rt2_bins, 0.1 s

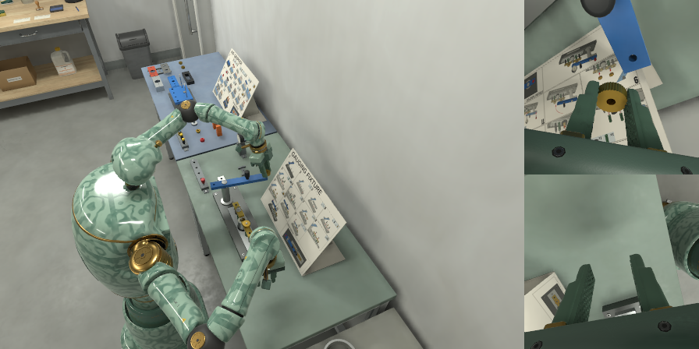R 392 -386 211, 0 0 -100, -99 13 0, 38. L 595 74 192, 17 -19 -97, 73 68 -1, 27. Base. Camera 182 -898 1252, 26 65 -71, 92 -39 -2

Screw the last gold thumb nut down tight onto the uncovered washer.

0 128 128 128 128 128 128 167 116 115 127 128 128 141 253 128 128 128
